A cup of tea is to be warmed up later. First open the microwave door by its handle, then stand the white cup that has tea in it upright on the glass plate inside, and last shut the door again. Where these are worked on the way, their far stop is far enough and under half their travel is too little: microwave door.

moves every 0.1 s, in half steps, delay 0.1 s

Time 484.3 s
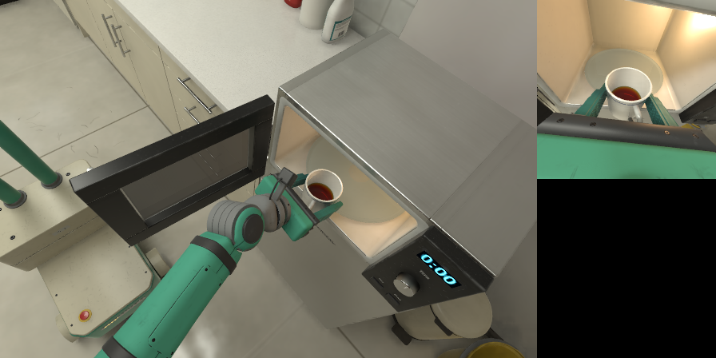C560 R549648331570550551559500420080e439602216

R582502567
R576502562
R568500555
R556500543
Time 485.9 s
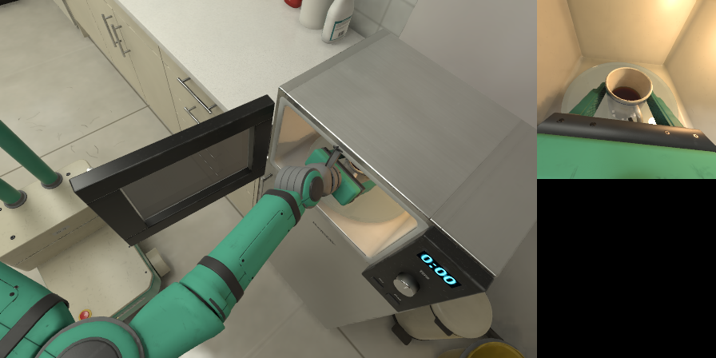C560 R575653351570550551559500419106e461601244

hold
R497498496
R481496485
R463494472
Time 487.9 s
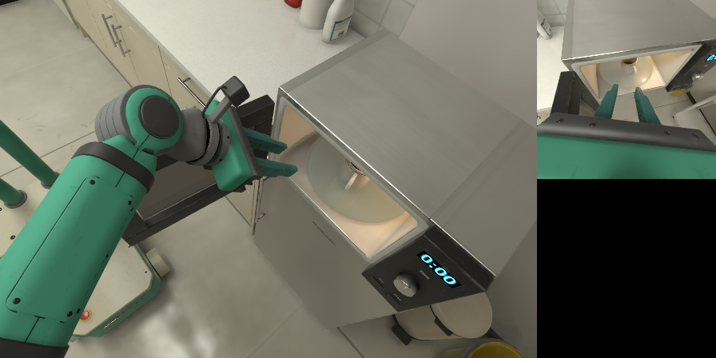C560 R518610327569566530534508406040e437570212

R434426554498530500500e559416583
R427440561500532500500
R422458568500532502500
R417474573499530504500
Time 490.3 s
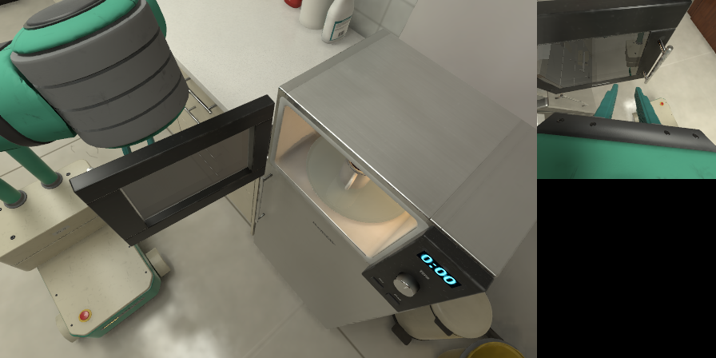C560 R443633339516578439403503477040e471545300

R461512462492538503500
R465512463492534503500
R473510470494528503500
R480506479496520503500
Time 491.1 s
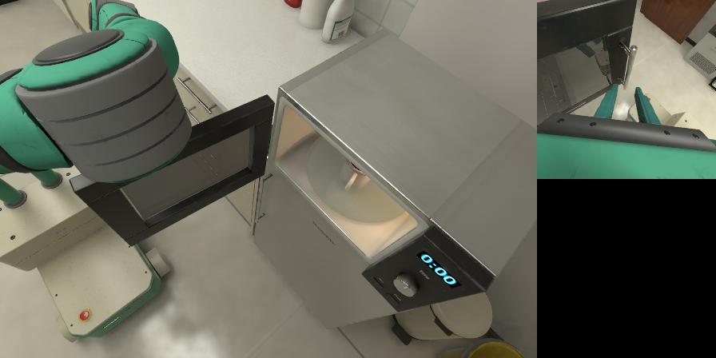C560 R433637329492573432401500511040e472549294

hold
R500500500
R502500502
hold
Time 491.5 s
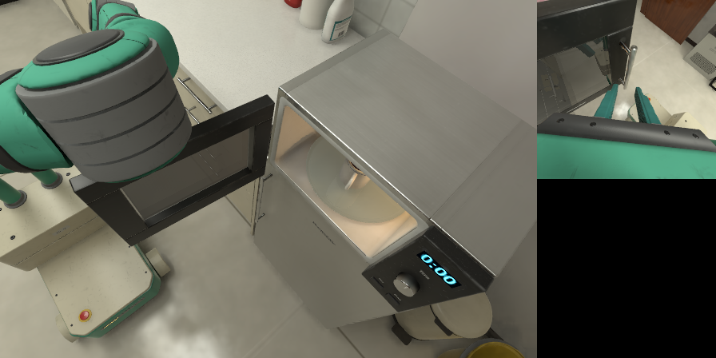C560 R433637329492573432401500511040e472549294

hold
hold
R498512488
R498524478
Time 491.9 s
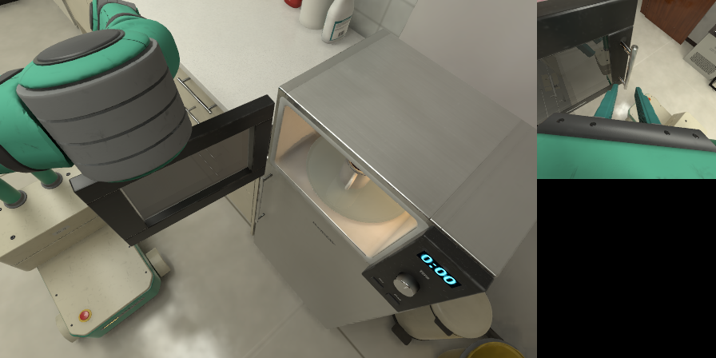C560 R433637329492573432401500511040e472549294

R497536468
R496542462500498500500
R497540460
R498536466
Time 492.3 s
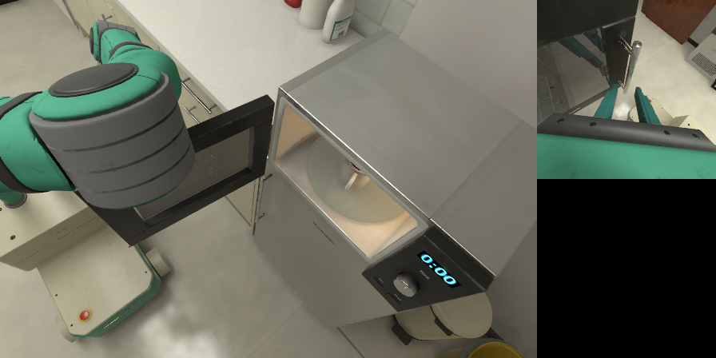C560 R432645321493573432401500510040e473553290

R497530472502500500500
R497522480
R498512490
R499504496
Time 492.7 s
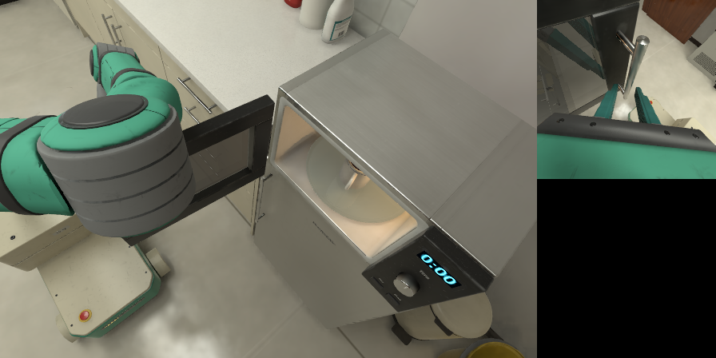C560 R432651316493573432401500510040e474557285

hold
R500498500500498500461
hold
hold
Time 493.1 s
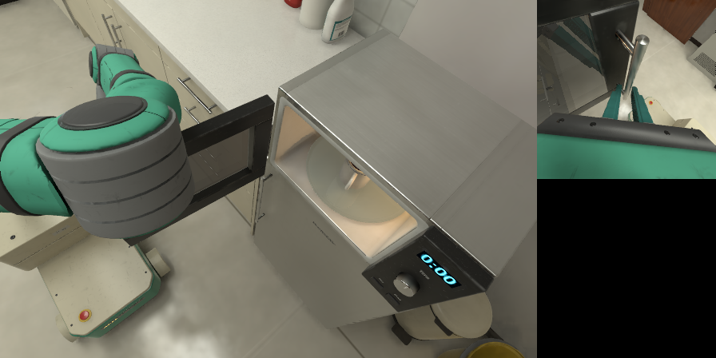C560 R432651316493573432400500509011e474558285

hold
R504500497
R513500482498494500500
R526500461498486500500
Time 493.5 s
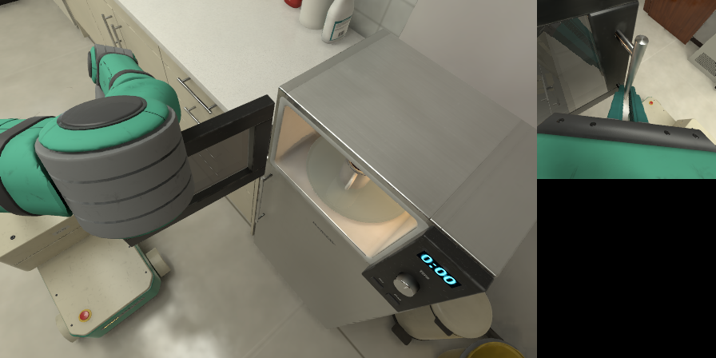C560 R432651315494573432400500508012e474557285

R543500440496476501500
R557500427496470501500
R570500421494468499500
R578500422494466499500
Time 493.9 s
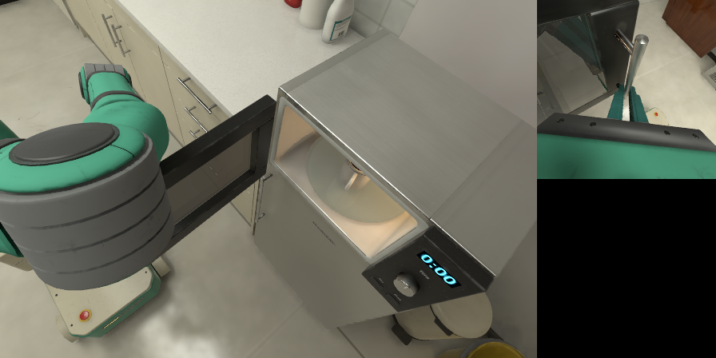C560 R442651301508573432401500488012e471554274

R583498427494464499500
R588498432493464497500
R593498437493464497500e466460445
R596498443493464497500e463458451
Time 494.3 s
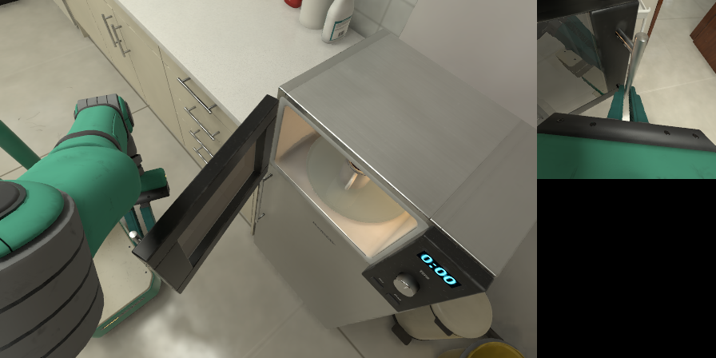C560 R460651285527571435408500462012e464547257

R599498451493466495500e463482437
R603498460493464495500e465508427
R608498467493464495500e462528417
R609498473495462495500e459540414
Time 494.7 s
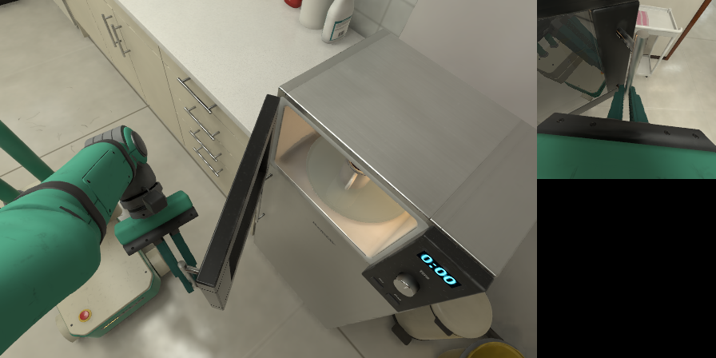C560 R481651275544569443421500438012e455542242

R612498481495464493500e458542422
R613498487495464495500e464532441
R615496495495464493500e474512466
R612498503497464492500e479518471
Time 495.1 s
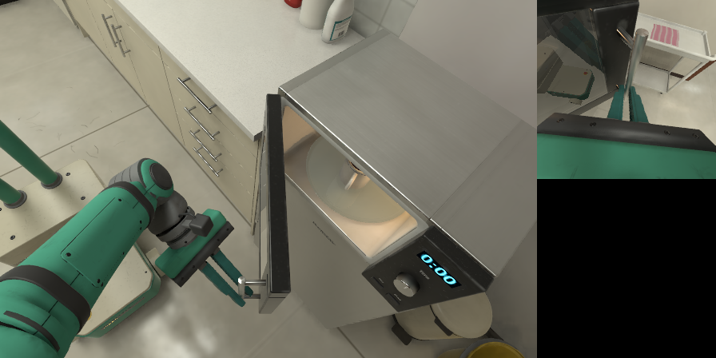C560 R506651270560567457442500419012e445549224

R612496511497464492500e483532472
R611496518497464492500e493524483
R610496526496462490500
R607496532498464490500
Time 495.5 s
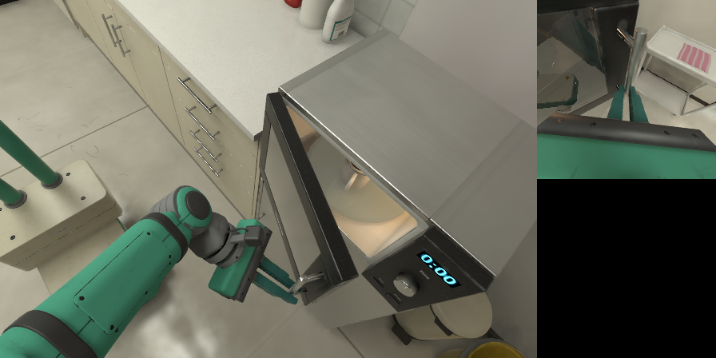C560 R530651273571565474466500406012e441552219

R602496537498466490500
R594496541498466490500
R575496538499472492500e513530504
R558496531501480492500e510544496
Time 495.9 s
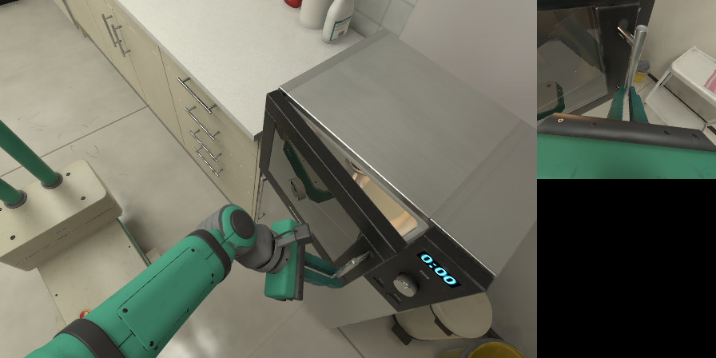C560 R551651281577563494492500400012e444554222

R541496524501486492500e505538495
R531496517501490494500e506524501
R525496516501492494500
R522496512501494494500
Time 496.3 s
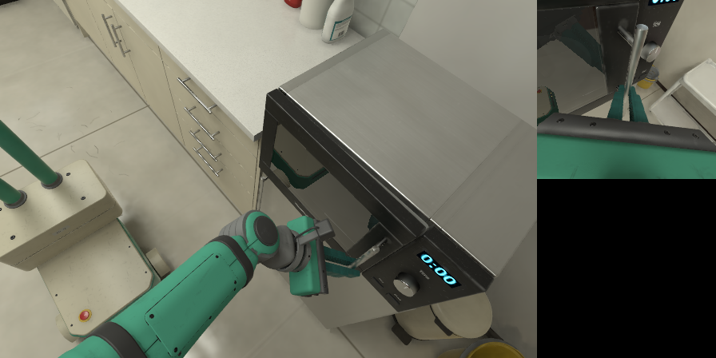C560 R559651286578562502503500400012e446558222

R513496506
hold
hold
R506496501499500496528
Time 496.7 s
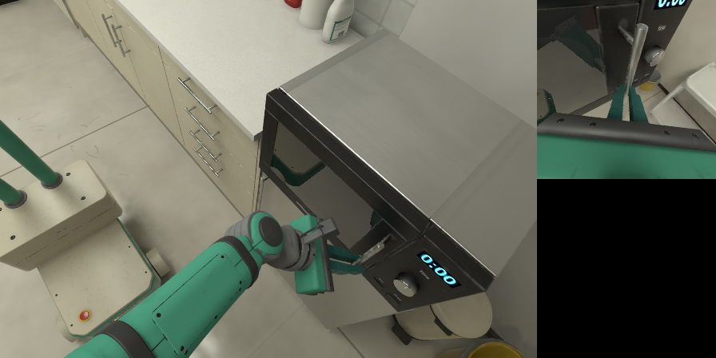C560 R561651287579561504505500400012e447559223

hold
hold
hold
R492494501
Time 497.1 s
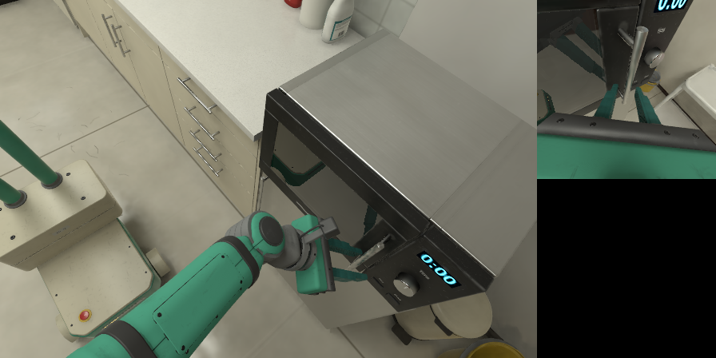C560 R562650287580560504505500400040e447560223

R478484500
R459470497
R444460495
R436452493500500502515e456468467
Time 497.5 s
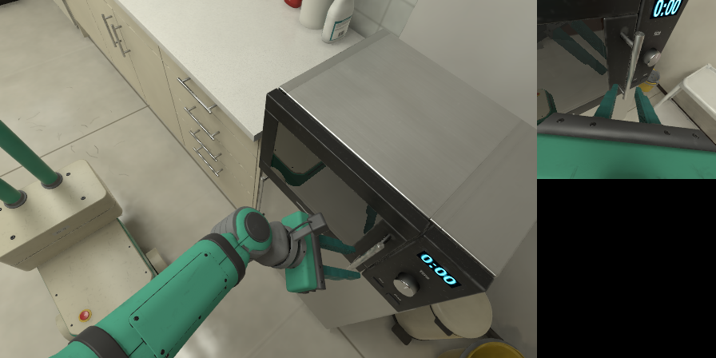C560 R555646287580560504505500400040e444557221

R434450495e450486458
R440456496500500500529e455496461
R455466498
R471478499
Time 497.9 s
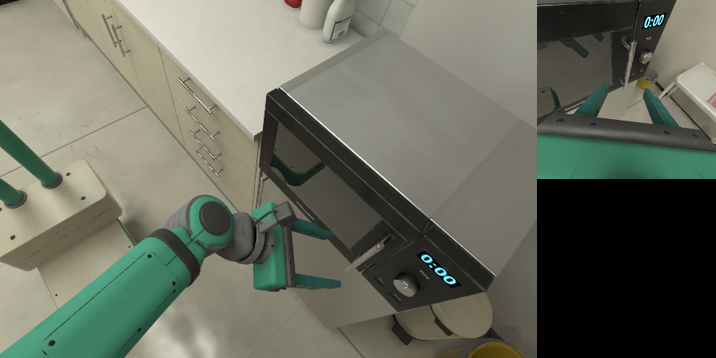C560 R542636286580560504505500400080e434553213

hold
hold
hold
hold
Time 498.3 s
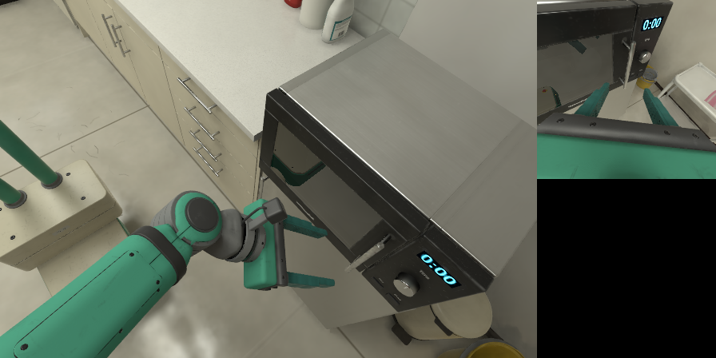C560 R539634286580560504505500400080e431551211

hold
hold
hold
hold
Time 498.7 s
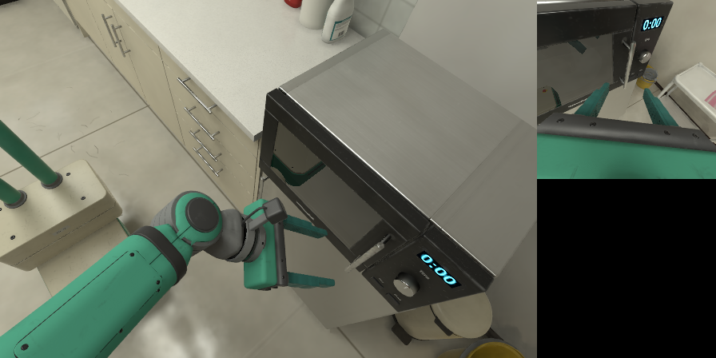C560 R539634286580560504505500400080e431551211

hold
hold
hold
hold
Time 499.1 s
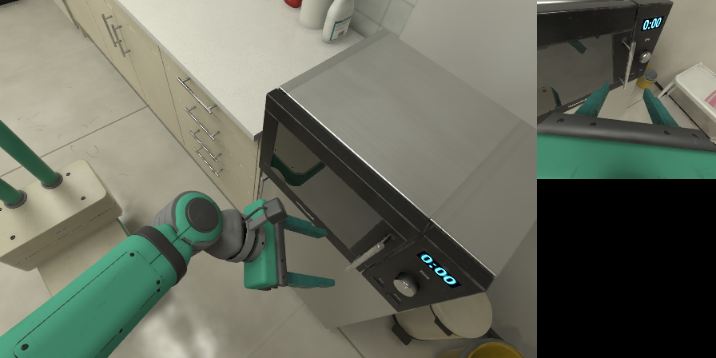C560 R539634286580560504505500400080e431551211

hold
hold
hold
hold
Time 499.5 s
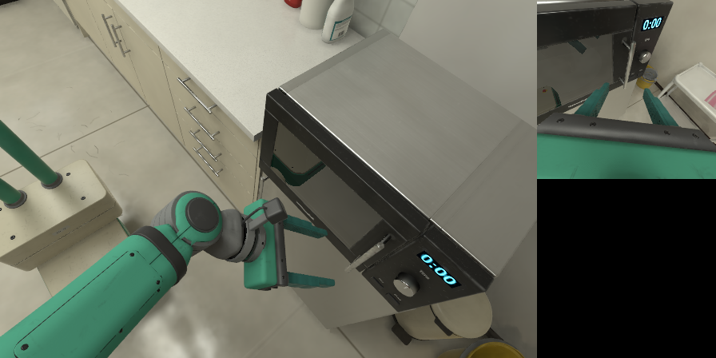C560 R539634286580560504505500400080e431551211

done
